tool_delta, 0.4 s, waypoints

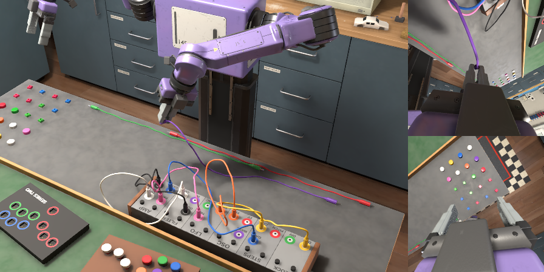R -553 726 1461, -34 90 -26, -60 0 80, 94. L -111 792 1092, -39 91 11, -89 -34 -30, 10. Base. Camera 972, 0 62 79, 100 0 0

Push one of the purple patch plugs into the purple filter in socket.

R500500500501500499500 L579465435508525535490 B500500500
